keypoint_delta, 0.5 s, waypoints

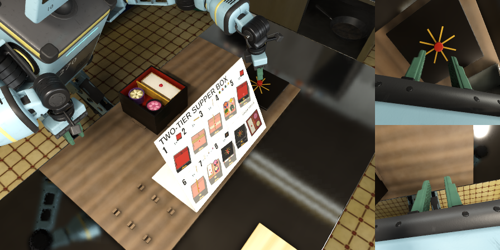R -340 812 541, 0 100 1, -62 1 -78, 26. L 270 885 887, 22 97 3, 11 1 -99, 44. Base. Camera 1000, 0 81 58, 100 0 0

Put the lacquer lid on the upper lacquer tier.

L514559499504499501504499501
